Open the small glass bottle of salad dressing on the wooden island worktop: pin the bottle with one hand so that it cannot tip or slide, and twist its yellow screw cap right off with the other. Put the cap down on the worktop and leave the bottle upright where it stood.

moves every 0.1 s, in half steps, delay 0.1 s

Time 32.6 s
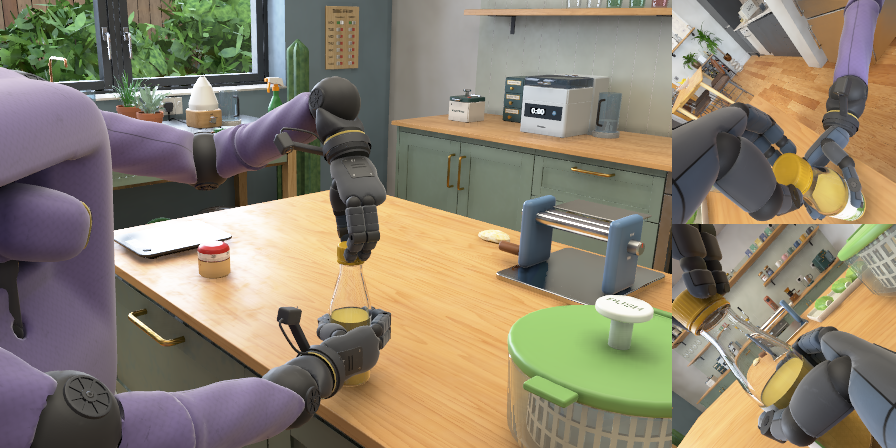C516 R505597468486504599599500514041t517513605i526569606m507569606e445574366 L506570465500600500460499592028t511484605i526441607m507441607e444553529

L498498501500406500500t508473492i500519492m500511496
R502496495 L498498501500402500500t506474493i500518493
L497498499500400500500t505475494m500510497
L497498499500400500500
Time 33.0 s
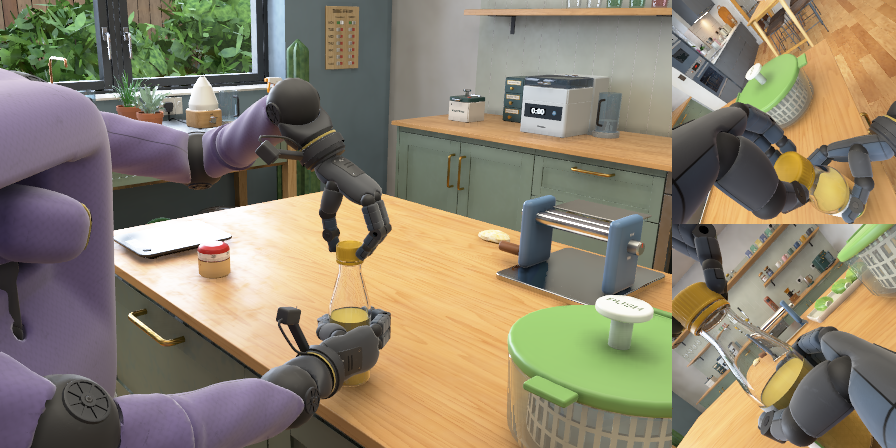C516 R505597468487505599599500513040t517512605i526568606m507568606e445575366 L506570466500600500407500536028t517485606i526441607m507441607e443554530

L497498499502412499500
L496496500503432501500t505473493e540504459
L495496498501446502500t505469490i500521491m500512496e532486472
L497496497500450500500t505467489i500522490m500513495e529476480
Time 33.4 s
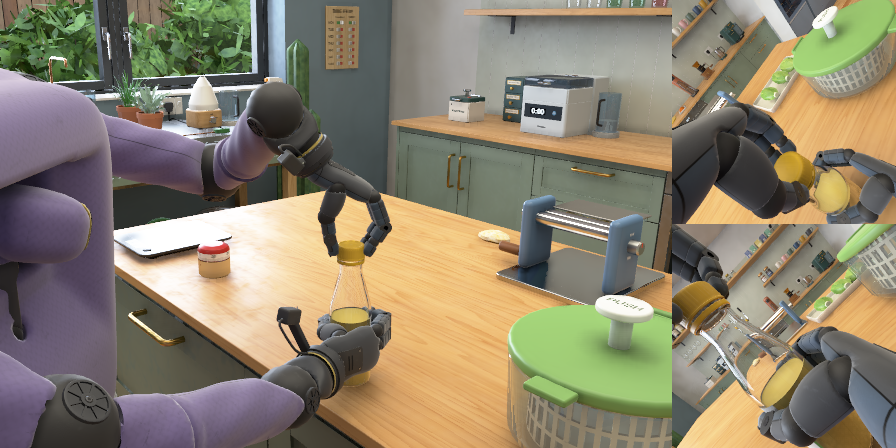C516 R505597468487505599599500513040t517512605i526568606m507568606e445575366 L506570466500600500404500474028t518485606i526441607m507441607e451556521

L496496495500452500500
L496496495502452499500t505466488i500523489
L495496498503452501500
L496496500501452502500t505468489i500523490
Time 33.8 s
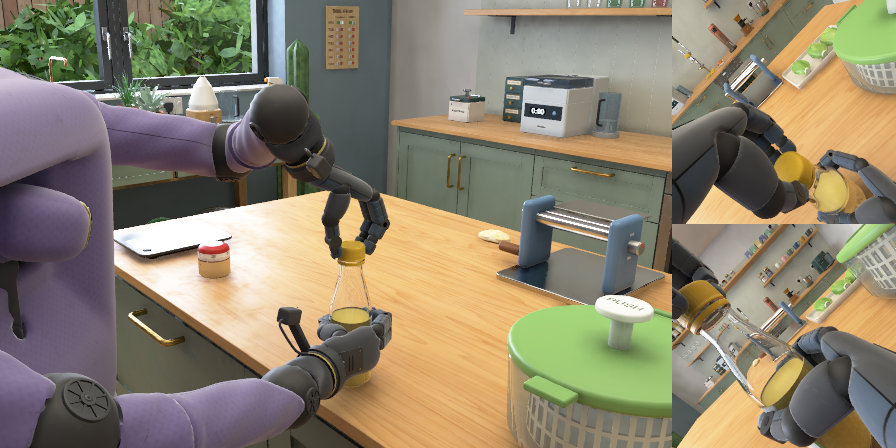C516 R506597468487504599599500513040t517512605i526568606m507568606e445574366 L506569466500600501419500441028t517484606i526441607m507441607e458545519

L497498499500448500500t503478495i500515494m500509497
L495498498500440500500t501495499i500504499m500502499
L495498498500444500500t500501500i500498500m500498500
L497498497500468500500t500504500i500497500m500497500
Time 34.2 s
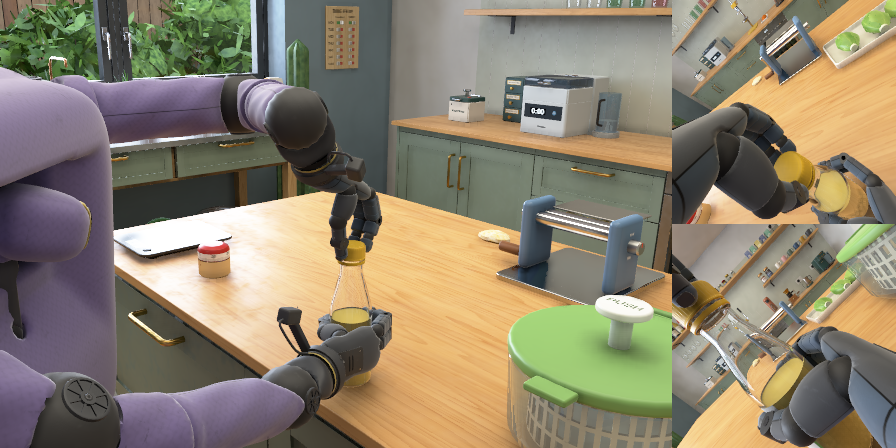C516 R506597468487504599599500513040t517512605i526568606m507568606e445574366 L506569466500600501450500413029t517485606i526440607m507440607e463526514

Lt500505500i500493500m500493500
L497498499500498500500t500509499i500488499m500488499
L497496499500508500500t500505500i500488499m500491500e498490501
L499496496500532500500t500502500i500494500m500495500e489466515
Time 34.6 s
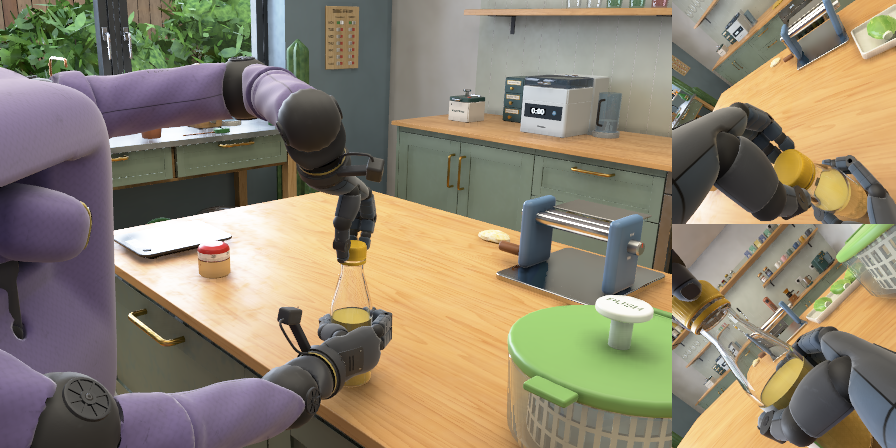C516 R506597468487505599599500513040t517512605i526568606m507568606e445574367 L506570466500600501463500407038t517489606i526435607m507435607e465522511

L497496497500558500500t500499500i500499500e473458530
L497496499500580500500t500498500i500501500m500501500
L497496499498594501500
L499498496498598501500i500501500m500501500
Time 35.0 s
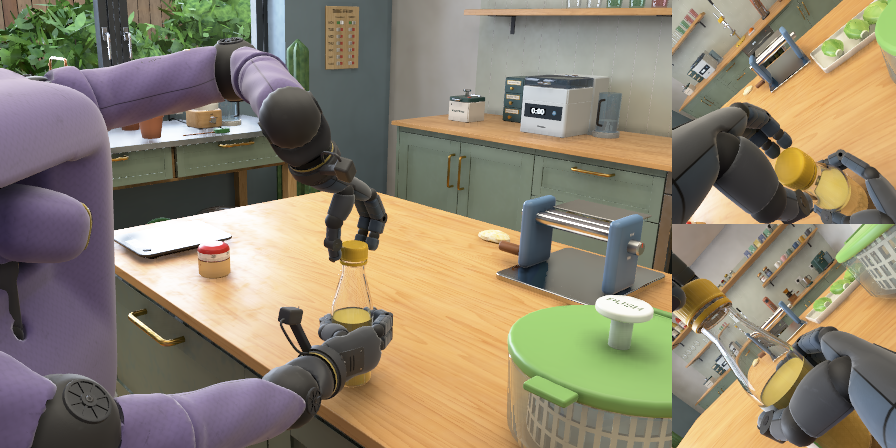C516 R506597468487504599599500513040t517512605i526568606m507568606e445574366 L506569466500600501429500429049t517492605i526428607m507428607e459516518

L499496496500598500500
L499496496500594500500
L497496497500590500500e449512541
L497498497500582500500
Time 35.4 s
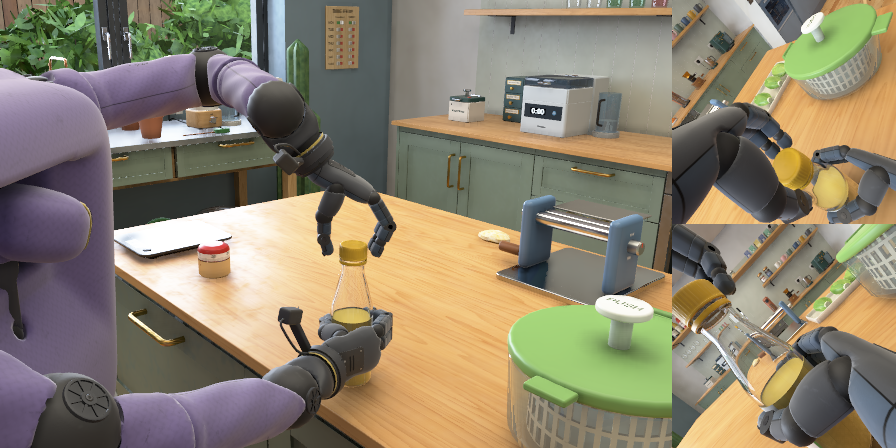C516 R506597468487505599599500513040t517512605i526568606m507568606e445574366 L506569466499600501400499495047t517491605i526428607m507428607e447520531

L498496494498574501500
L498496494498572501500
L497496497500570500500
L495498498500568500500
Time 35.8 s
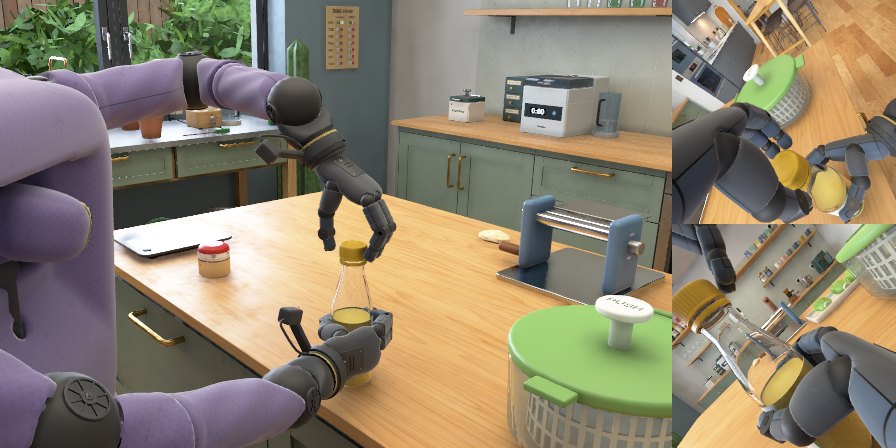C516 R506597468487504599599500513040t518512605i526568606m507568606e445574366 L506569466499600500414499551047t517491605i526428607m507428607e440521536

L497496497499568498500e511502496
L497496497499568498500e517512489
L497496497500570500500e528532483
L495498498500572500500t500489500i500511500m500511500
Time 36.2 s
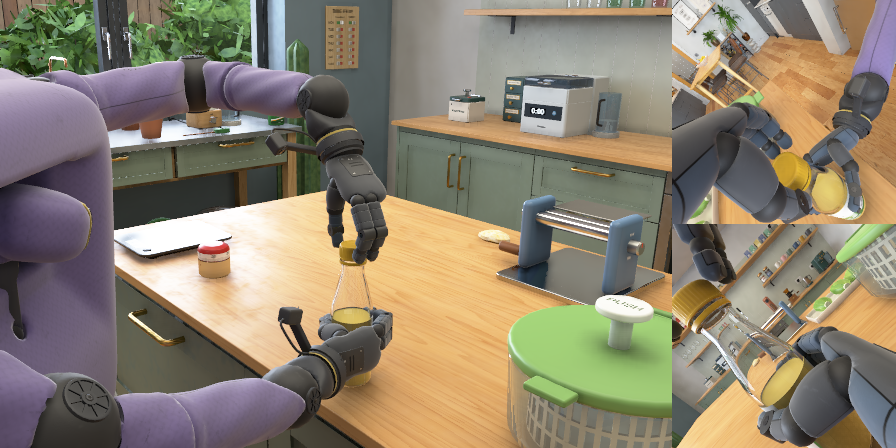C516 R506597468487505599599500513040t517512605i526568606m507568606e445574366 L506569466500600501450500586047t517491605i526428607m507428607e442523535

L495496498498572501500t500488500i500512500m500512500
L497494497498558501500t500488500i500512500m500512500
L497496497499530498500t500501500i500506500m500500499
Rt501532491 Lt499502499i500506499m500499499
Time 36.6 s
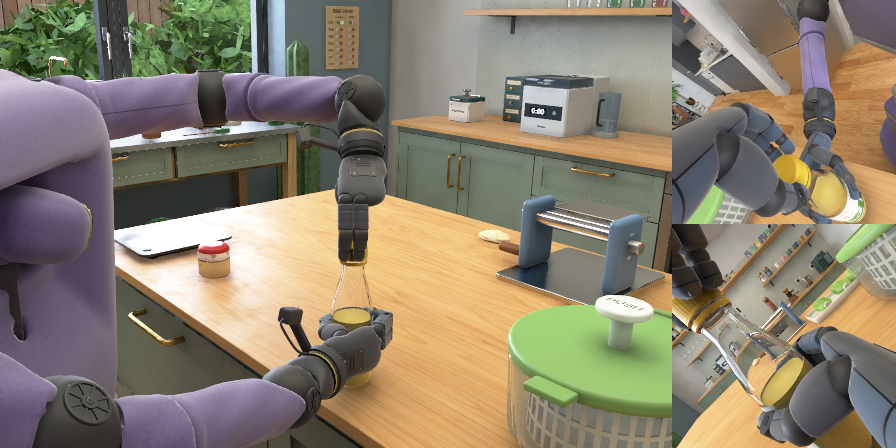C516 R506597468487504599599500513040t518512605i526568606m507568606e445575366 L506569466499600500497500600032t518485606i526437607m507437607e449528530

Lt500489498i500509497m500505498
L497498499502486499500t501474493i500517493m500509497
L499498498503462501500t502463488i500523490m500513496
L497496499503440501500t502465488
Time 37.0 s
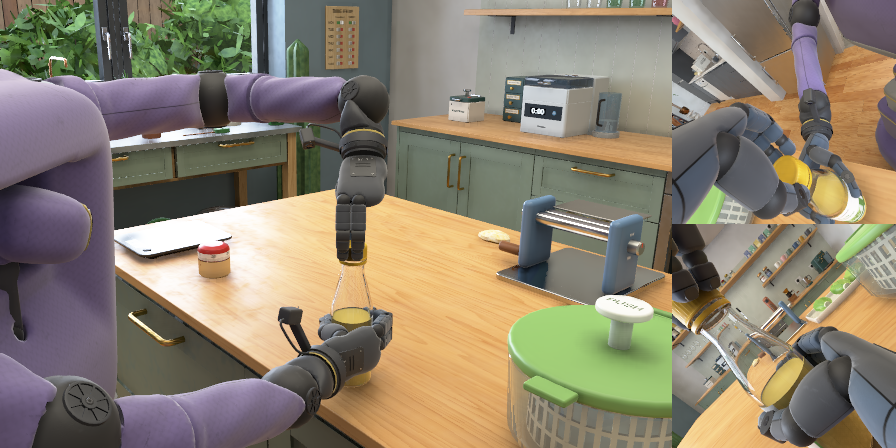C516 R506597468487504599599500513040t517512605i526568606m507568606e445575366 L506570466500600500497500600030t518485605i526439606m507439606e449528530

L497496499502430499500i500524490m500513496e465486526
L497498499499428498500
L499498498500428500500t499467488
L499498498500428500500
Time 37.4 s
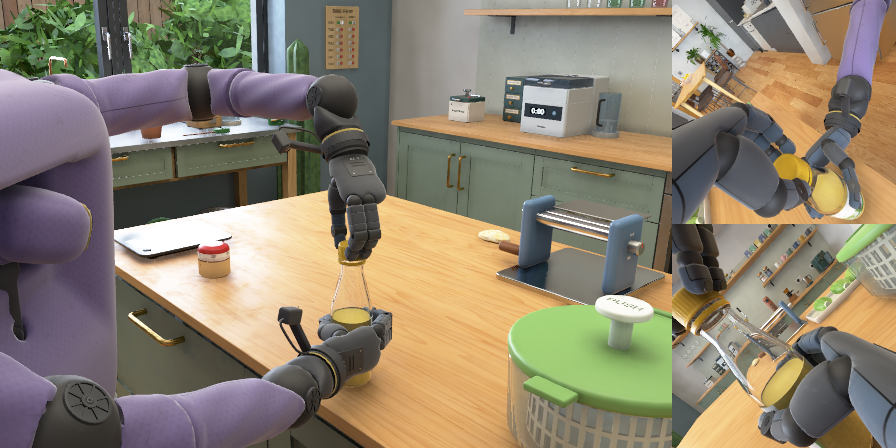C516 R506597468487505599599500513040t517512605i526568606m507568606e445575366 L506569466500600500450500587028t521483605i526439606m507439606e442526535

L498498501502430499500
L498498501502430499500e505484496
L498498501500428500500
L497500499500426500500
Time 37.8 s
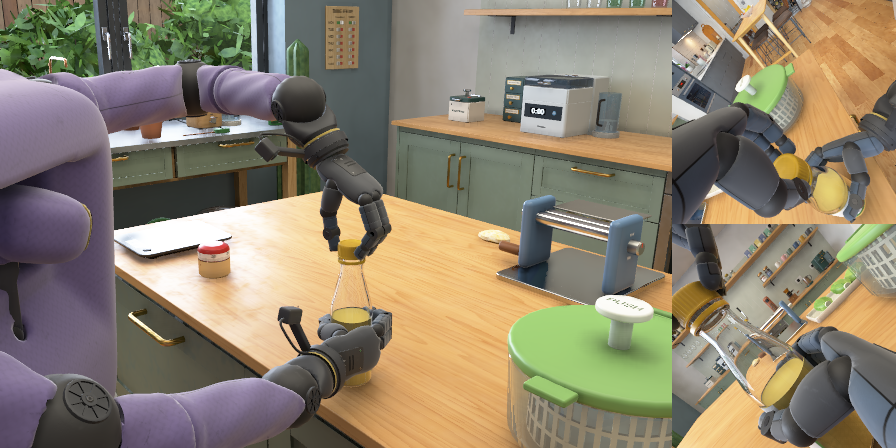C516 R506597468487505599599500513040t517512605i526568606m507568606e445574366 L506569466500600501413500550028t521483605i526439606m507439606e440523536

L497500499500420500500
L497500499500414500500
L496500501501406502500t497467488e557486452
L496500501501402502500
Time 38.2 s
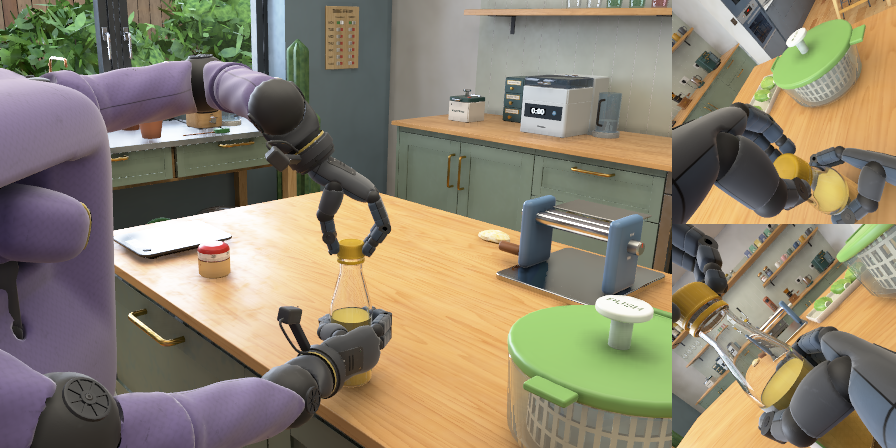C516 R506597468487505599599500513040t516512605i526568606m507568606e445574366 L506569466500600500400500501028t521483605i526439606m507439606e447522531

L496500500500400500500
L495500498500402500500e559480430
L495498498501412502500e543456430
L495496498503426501500e532452438
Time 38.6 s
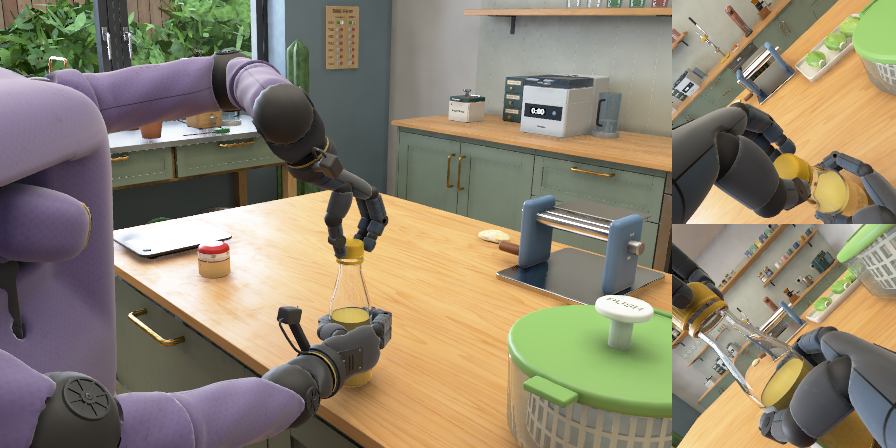C516 R506597468487505599599500513040t516512605i526568606m507568606e445574367 L506569466501600500432500427028t520483605i526439606m507439606e460518518

L495490498503452501500e516460459
L495480498t496467488e504470481
Rt504533492 L495482498e499486496
L495490498500500500500e499494498
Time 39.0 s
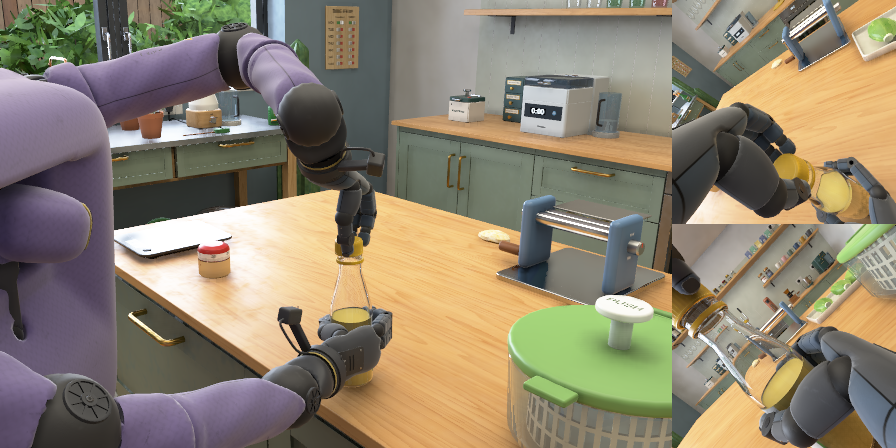C516 R506597468487504599599500513040t516512605i526568606m507568606e445574367 L506567466500600501463501407028t520483605i526439606m507439606e463509509

hold
hold
L496486501500508500500t496468488
L493476509500516500500e483480517
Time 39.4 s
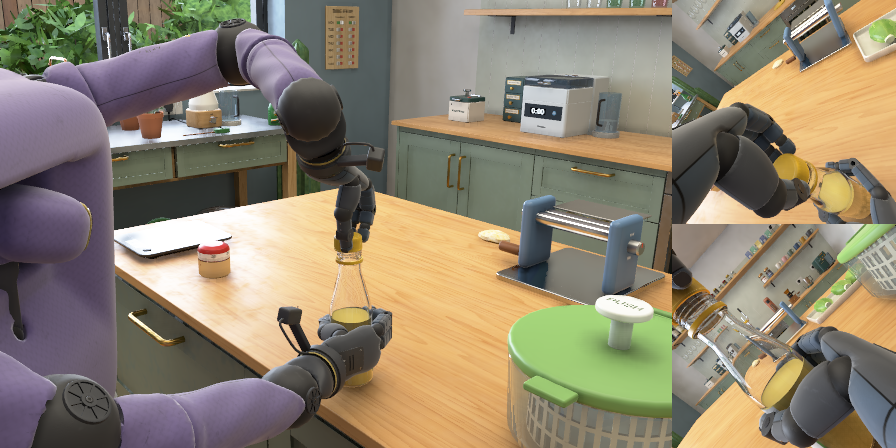C516 R506597468487504599599499513040t516512605i526568606m507568606e445575366 L506566466500600501463501407028t520483605i526439606m507439606e463509509

L482474531500526500500e463474542
L472478554498532501500e443488569
L464494574498534501500e429514588
Rt502525495i500482495m500490498 L462516579499534498500e421536591
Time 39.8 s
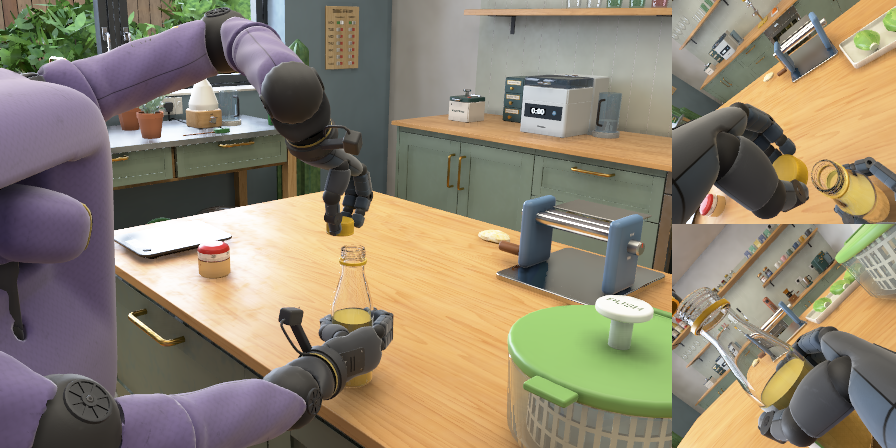C516 R506597468487505599599500513040t517512605i526568606m507568606e445574366 L503562473499600500447500415029t518483605i526439606m507439607e455505519

Rt501509499i500494499m500497499 L468546566499534498500e428548575
Rt500499500i500501500m500501500 L477574545500532500500e446552553
Rt500497500i500503500m500503500 L485592527500530500500e462552536
Rt500495500i500504500m500504500 L491598516500526500500e476554526
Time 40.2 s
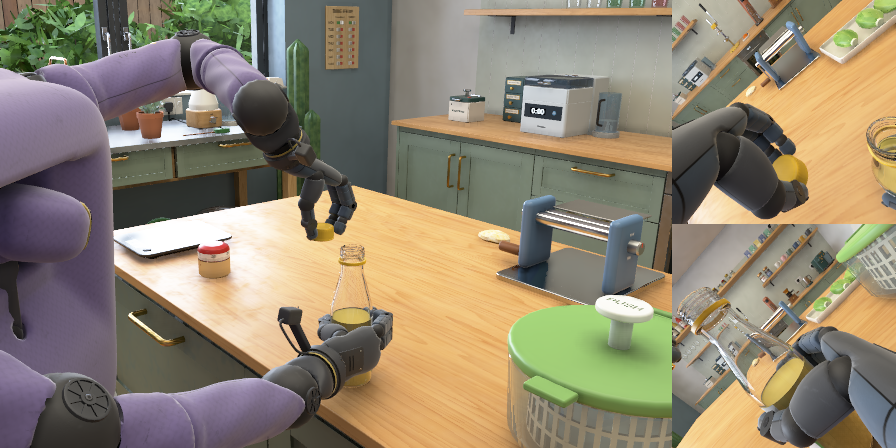C516 R506597468487505599599500513043t517511605i526570606m507570606e445574366 L496572488500600500427500432029t517484605i526439606m507439607e439514535

Rt500483500i500517500m500517500 L494598511500522500500e486550514
Rt501478498i500522500m500522499e505494502 L496600506500520500500e494548507
Rt500482498i500517500m500517500 L498598501499516498500e503548501
Rt500492499 L497592499499512498500e512538493
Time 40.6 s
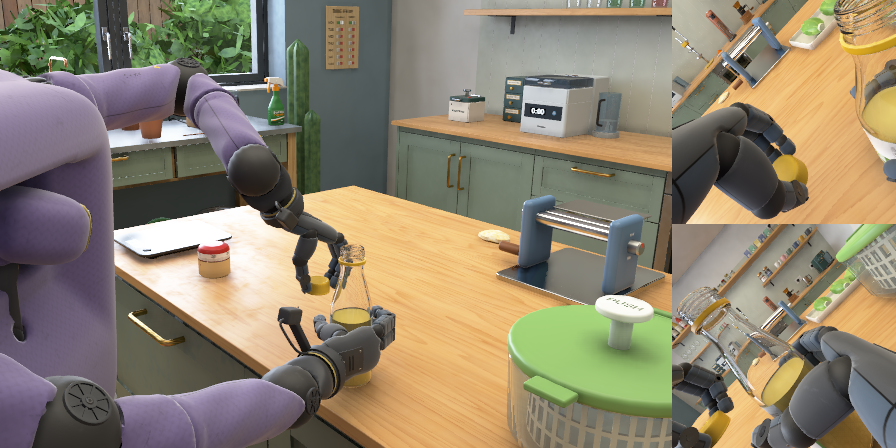C516 R506597468487504599599500513072t517496605i526584607m507584607e446574366 L495595491499600500416499446029t517484605i526439606m507439607e436526539

L497572497499508498500e517526489
L499550496e517516489
L499532498e512516491
L499522498
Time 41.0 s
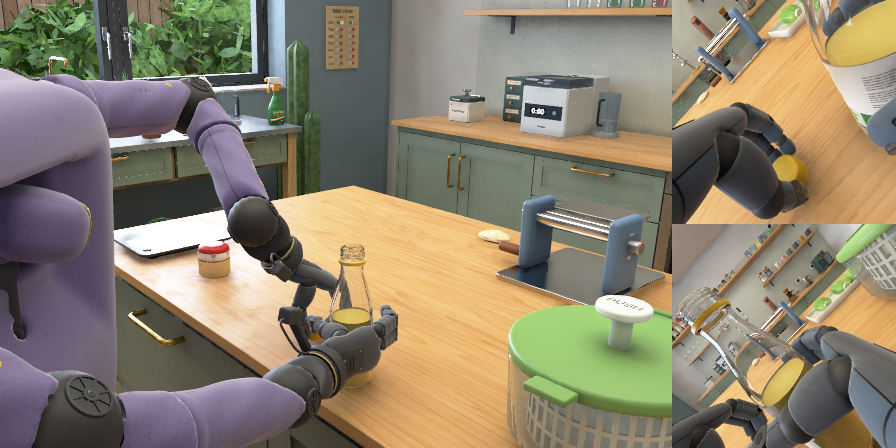C516 R506597468487504599599500513083t517488604i526592606m507592606e446574366 L494612491500600500412500452029t517484605i526439606m507439607e439532537

L497510499
hold
hold
Lt498474492i500518493m500510497
Lt499491498i500506498m500503499
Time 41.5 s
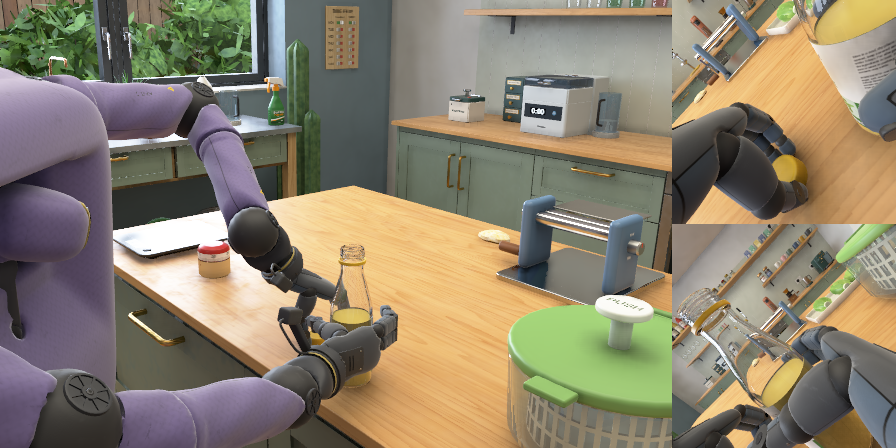C516 R506597468487505599599500513083t517488604i526592606m507592606e446573366 L495615491501600500412500452029t517484605i526439606m507439606e440533537

Lt500501500i500499500m500499500
Lt500503500i500497500m500497500
Lt500504500i500495500m500495500
Lt500514500i500486500m500484500
Lm500481499
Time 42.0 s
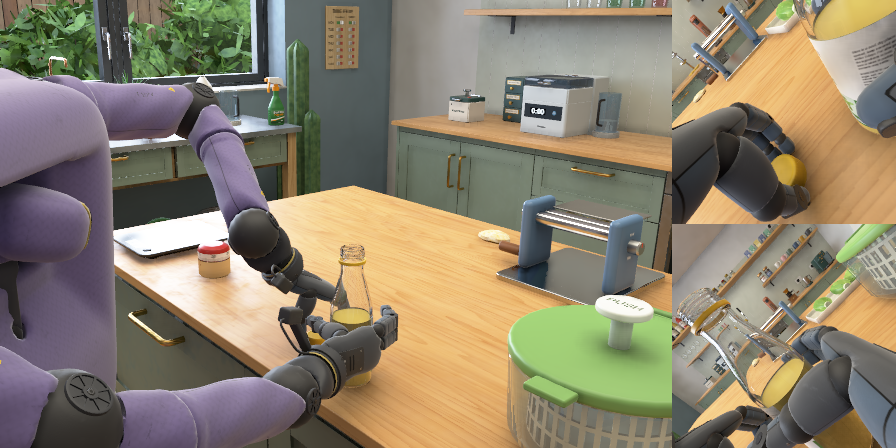C516 R506597468487505599599500513083t517488604i526592606m507592606e446574366 L495615491500600500412500452037t517488605i526436606m507436606e440534537

L497498499t500508500m500482499
Lt500501500m500487499
Lt500498500m500491499
R496496495
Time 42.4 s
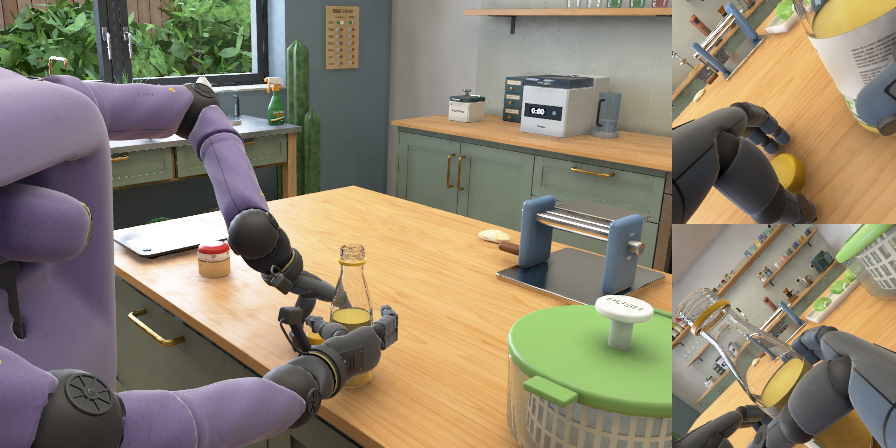C516 R506597468487505599599500513083t517488604i526592606m507592606e446574366 L494615491500600500412500452062t517498605i526420606m507420606e440534537

R499496481 Lm500498500
R501496465 Lt500493500i500505500m500502500
R504494445 Lt500487500i500510500m500505500
R507490429 L499492498t501482499i500513499m500507500
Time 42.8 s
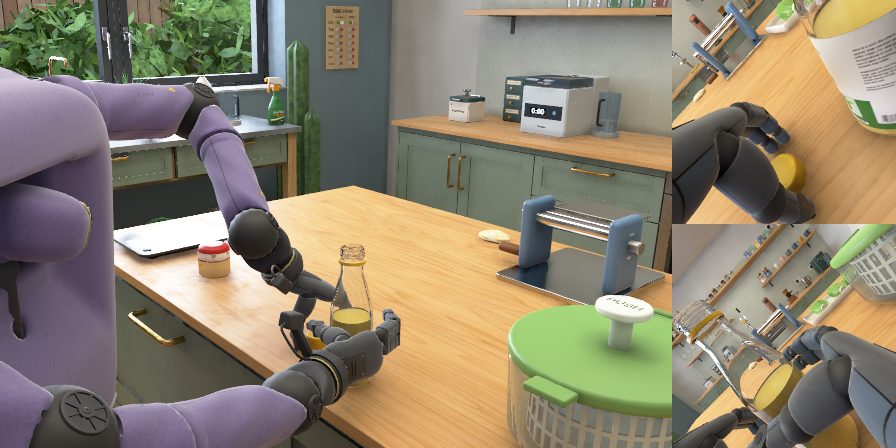C516 R506596463487505599599500513083t517488604i526592606m507592606e447575362 L494615491500600500412500452058t517495605i526421606m507421606e440534537

R508478420 L499474496t500503500i500501500m500501500
R506464422 L499450496
R504456428 L500422494500502500500
R503452437 L500402489
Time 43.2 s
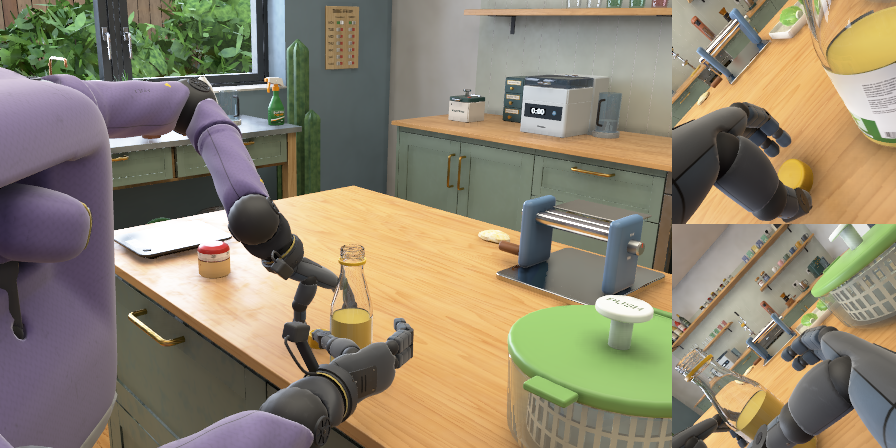C516 R509591446487505599599500513083t517488604i526592606m507592606e448576344 L495608491500600500412500452052t517492606i526425606m507425606e438532538

R503460452 L502392484
R500470468 L504392483e500462500
R498484484 L505392481501500502500
L507392478
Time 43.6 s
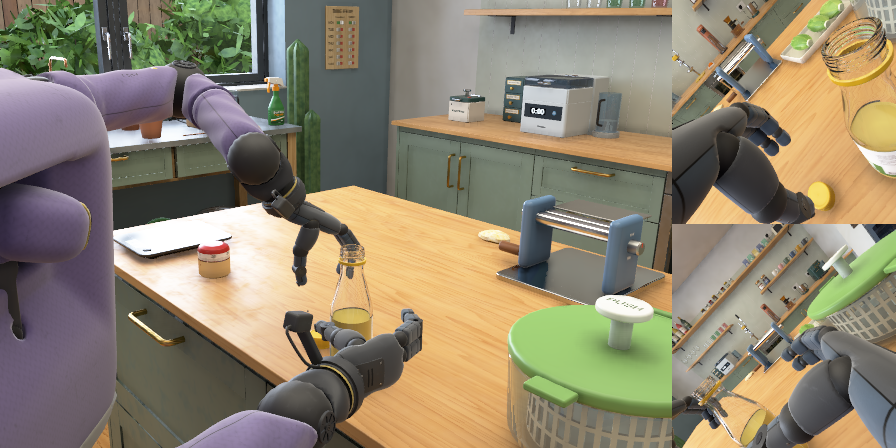C516 R510584437487505599599500513083t517488604i526592606m507592606e449573332 L496585488500600499412500452056t517495606i526424606m507424606e435525540

L509396473
L514402464
L524426439
R499496496 L532454421e570456438
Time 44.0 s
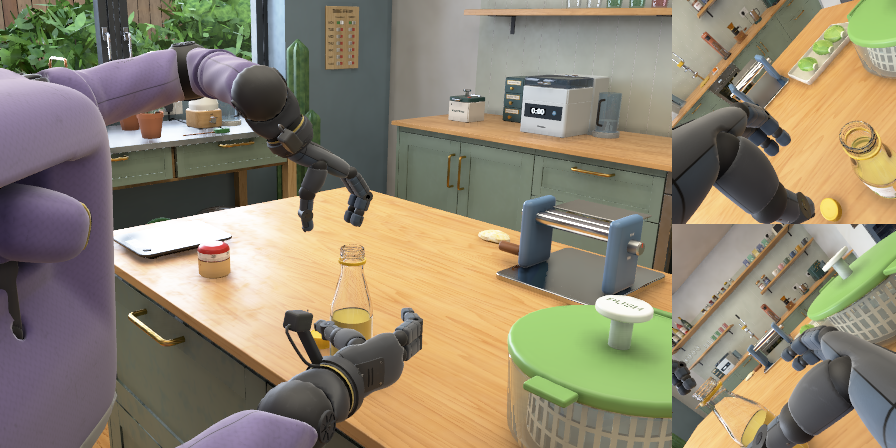C516 R510584437487505599599500513083t517488604i526592606m507592606e449573332 L500563481500600499412499452056t517496606i526424606m507424606e439517537

L529480426
L521494445
L508500471
L501498491500500500500
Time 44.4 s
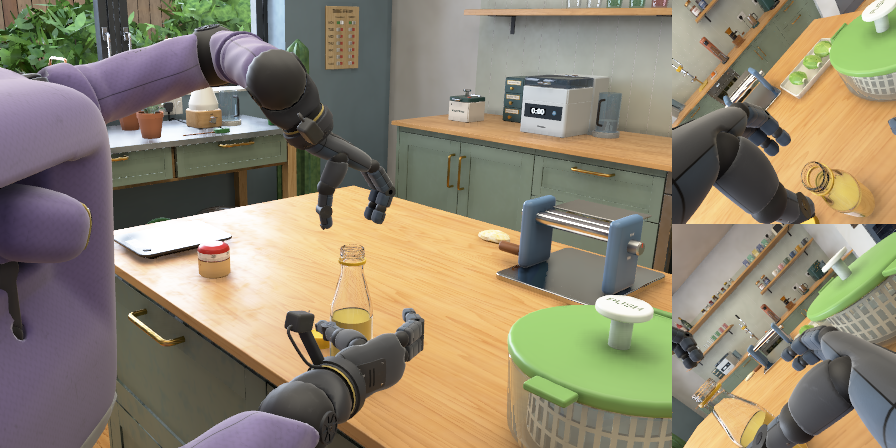C516 R510584437487504599599500513083t517488604i526592606m507592606e449573332 L506560467499600500412499452056t517496606i526424606m507424606e451511525

hold
hold
R497498499
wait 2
L498498501
hold
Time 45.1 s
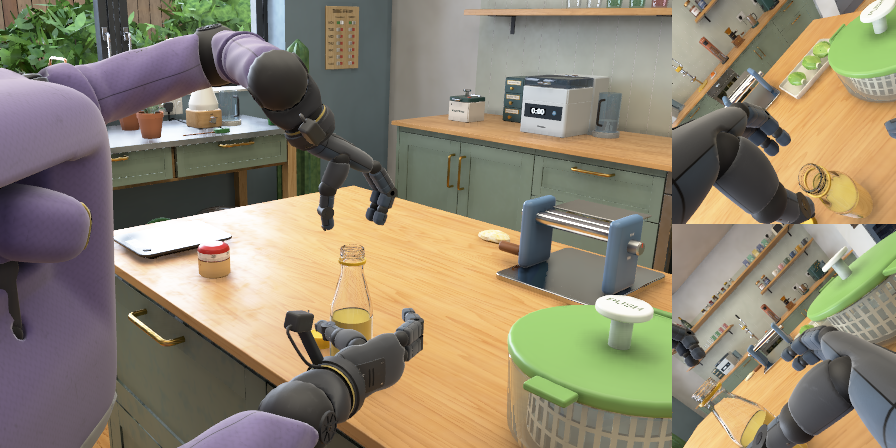C516 R510584437487504599599500513083t517488604i526592606m507592606e449573332 L506560467499600500412499452056t517496606i526424606m507424606e452511524

hold
hold
L499518496
L500542494
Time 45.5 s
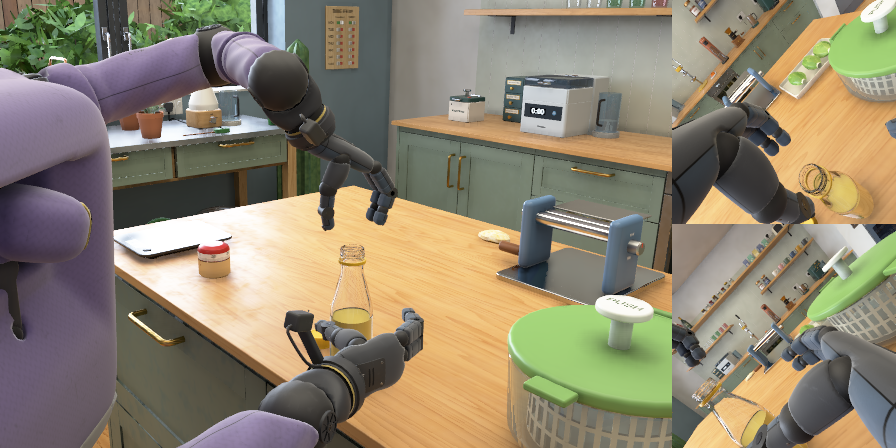C516 R510584437487504599599500513083t517488604i526592606m507592606e449573332 L507560467499600499412499452056t517496606i526424606m507424606e452511524

L500552494
L499552496
L497542499e507512495
L497528497e507510495
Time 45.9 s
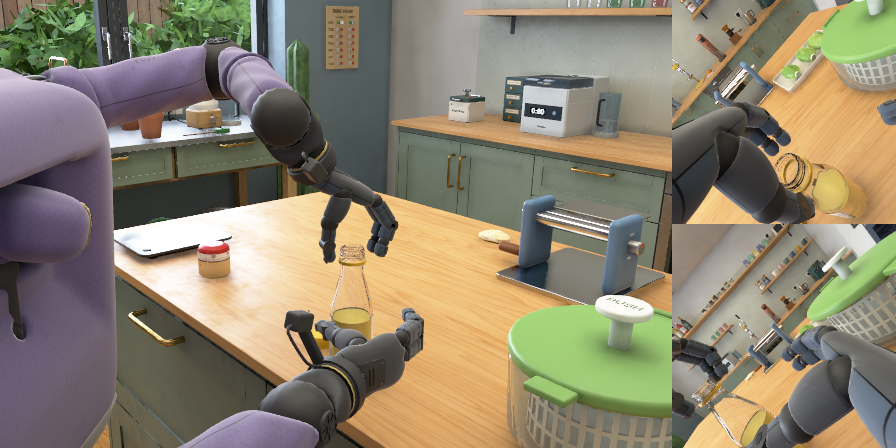C516 R510584437487505599599500513083t517488604i526592606m507592606e449573332 L507572466499600500412499452056t517496606i526424606m507424606e454516524

L497512497e505506496
hold
hold
L499496498t500494500i500506500m500506500
Lt500488500i500512500m500512500
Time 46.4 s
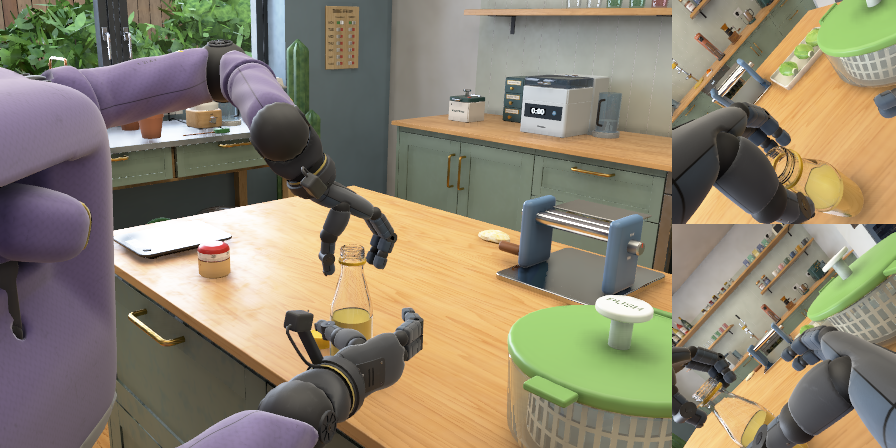C516 R510584437487504599599500513083t517488604i526592606m507592606e449573332 L507575466499600500412499452056t517496606i526424606m507424606e455516523

Lt500488500i500512500m500512500
Lt500489500i500512500m500512500
Lt500491500i500512500m500512500
Lt500500499i500501500m500499500
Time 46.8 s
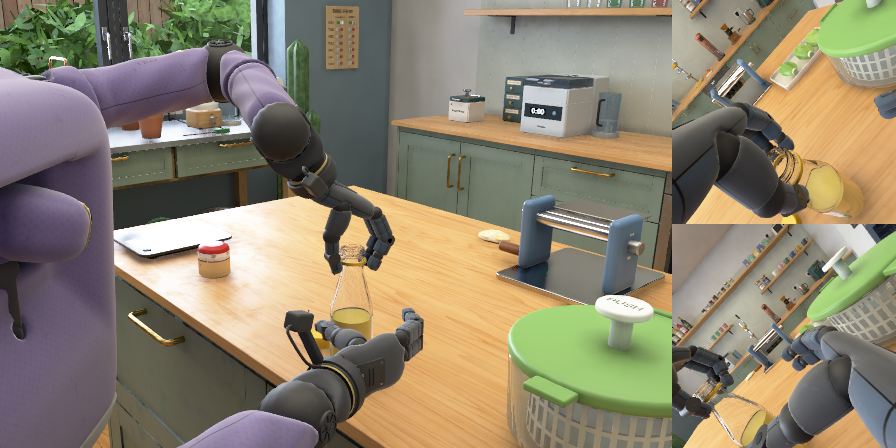C516 R510584437487504599599500513083t517488604i526592606m507592606e449573332 L507575466499600500412499452033t517484606i526436606m507436606e455516523

Lt501491498i500505498m500500499
Lt502477493i500512494m500504497
Lt503470490i500519492m500509497
Lt503473490i500519492
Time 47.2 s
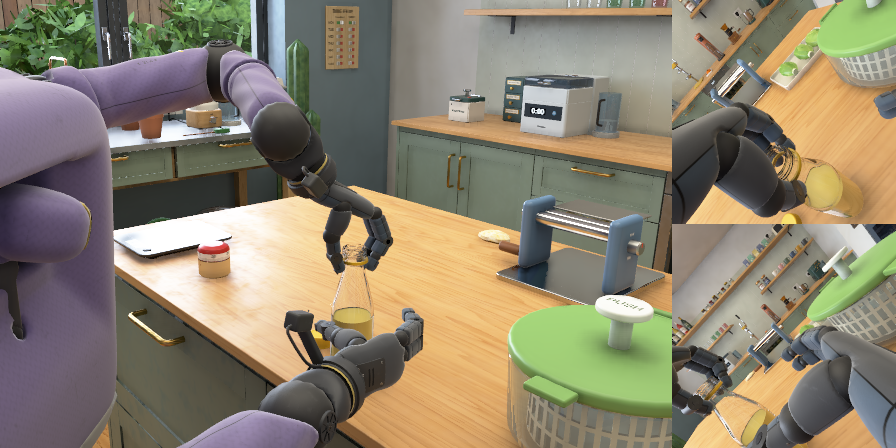C516 R510584437487504599599500513083t517488604i526592606m507592606e449573332 L507575466499600500412499452025t517480605i526439606m507439606e455516523

Lt504470488i500523490m500513496
Lm500514496
hold
L497496499t504470488m500513496
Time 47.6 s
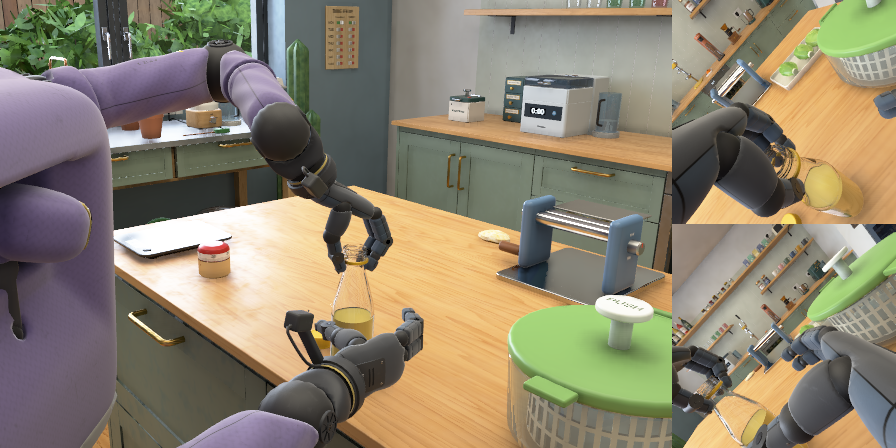C516 R510584437487504599599500513083t517488604i526592606m507592606e449573332 L507575466499600500412499452023t516479605i526440606m507440606e455516523

L497490499
L498486501
L501484504
L505486509
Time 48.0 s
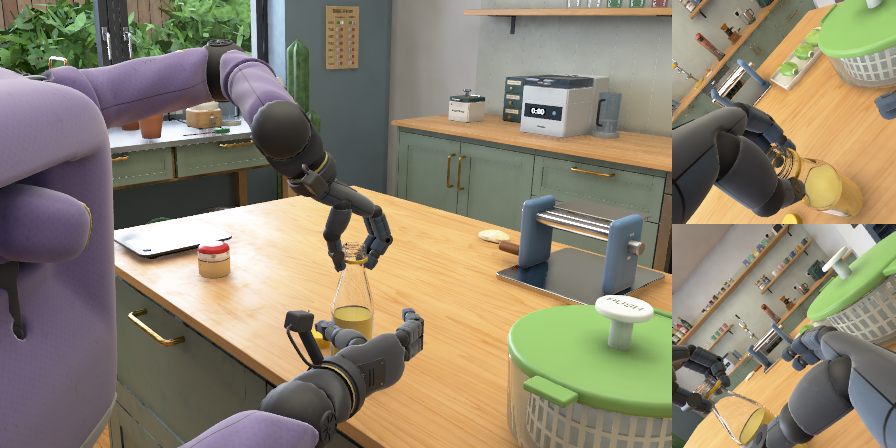C516 R510584437487505599599500513083t517488604i526592606m507592606e449573332 L507574466499600500412499452023t516480605i526441606m507441606e455516523

L511490517
L516492526
L523494532
L527494537
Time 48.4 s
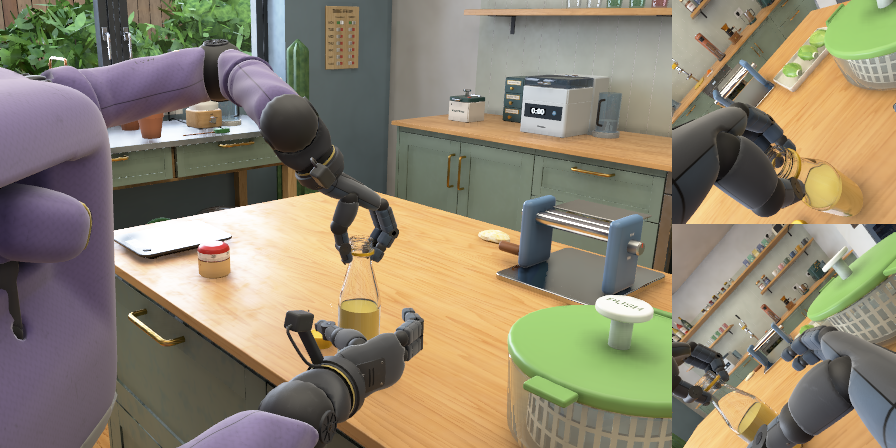C516 R510584437487505599599500513083t517488604i526592606m507592606e449573332 L510573471499600500412499452023t516480605i526441606m507441606e453516525

L529494540
L529494542
L529494542
L528494539
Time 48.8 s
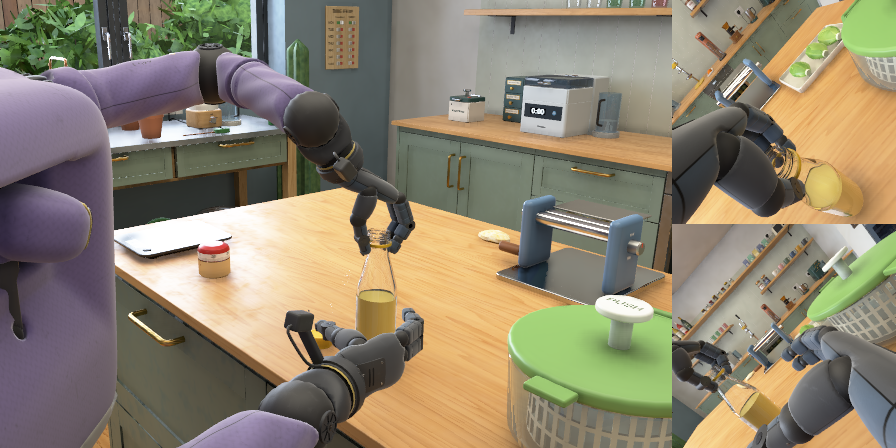C516 R510584437487505599599500513083t517488604i526592606m507592606e449573332 L516573479499600500412499452023t516480605i526441606m507441606e449518529

L522494530e495500504
L516494524e498496501
L510496515e500500500
L504502509e500500500
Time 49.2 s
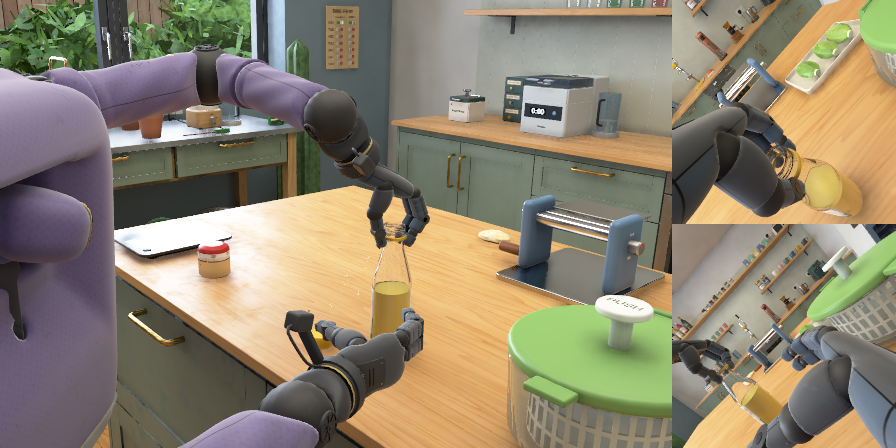C516 R510584437487505599599500513083t517488604i526592606m507592606e449573332 L522573488499600500412499452023t516480605i526441606m507441606e448518530

L501508504
L500506500
L497504497
hold
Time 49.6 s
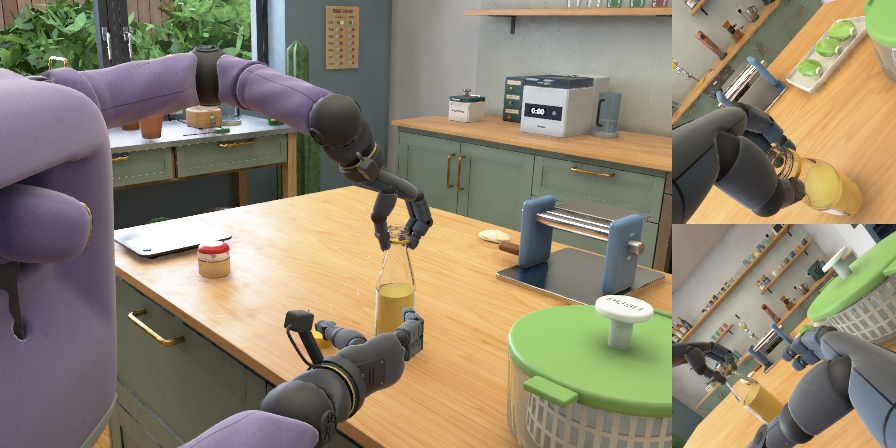C516 R510584437487505599599500513083t517488604i526592606m507592606e449573332 L523575489499600500412499452023t516480605i526441606m507441606e448519530

Lt505469487
hold
L497500497498500501500t504476492i500517493m500509497
Lt501492498i500506498m500503499
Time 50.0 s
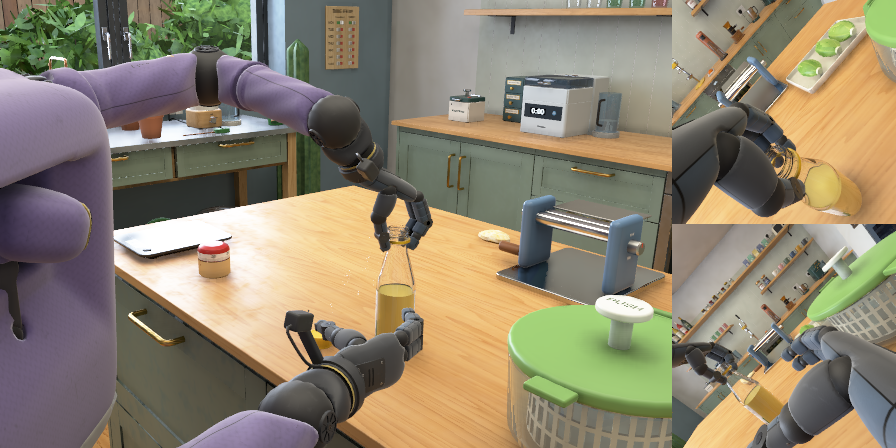C516 R510584437487504599599500513083t517488604i526592606m507592606e449573332 L523575489499600500412500452023t516480605i526441606m507441606e448519530

L497500499t500501500i500499500m500499500
Lt500503500i500497500m500497500
Lt500504500i500495500m500495500
Lt500517500i500482500m500483500
